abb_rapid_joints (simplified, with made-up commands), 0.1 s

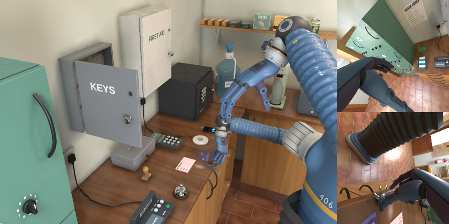R joints -52 32 67 128 -85 95 77, 184 -666 36, 34 -19 -92, 11 98 -16, 28, tips 16 10 144, 15 72 142, 6 34 78, -9 32 71. L joints 126 18 -64 104 96 -115 86, 434 -68 695, 0 0 -100, -100 0 0, 116, tips 15 27 139, 23 -111 142, 6 -111 142, -11 -112 137. Torso joints 474. Camera 883 561 1092, -29 -83 -47, -94 33 -1
T_ROB_R: MoveAbsJ [-52.0,31.7,66.6,128.4,-85.1,94.6,76.5], v10, fine, tool0;
T_ROB_R: g_MoveTo 28.0;
T_ROB_R: Set_thumb [16.1,10.3,144.2];
T_ROB_R: Set_index [15.2,72.5,141.9];
T_ROB_R: Set_middle [6.0,34.2,78.5];
T_ROB_R: Set_ring [-8.7,31.5,70.7];
T_ROB_L: MoveAbsJ [126.2,18.4,-63.9,103.6,95.7,-115.2,86.4], v10, fine, tool0;
T_ROB_L: g_MoveTo 116.2;
T_ROB_L: Set_thumb [15.1,26.8,138.8];
T_ROB_L: Set_index [23.1,-110.9,142.2];
T_ROB_L: Set_middle [6.0,-110.8,142.1];
T_ROB_L: Set_ring [-10.5,-111.5,137.5];
Set_torso [474.4];

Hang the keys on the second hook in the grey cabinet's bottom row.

T_ROB_R: MoveAbsJ [-52.3,30.4,67.1,129.5,-85.9,94.8,66.2], v60, fine, tool0;
T_ROB_R: g_MoveTo 27.8;
T_ROB_R: Set_thumb [14.9,10.5,143.6];
T_ROB_R: Set_index [15.2,72.5,141.8];
T_ROB_R: Set_middle [7.1,33.9,79.4];
T_ROB_R: Set_ring [-8.7,31.4,70.1];
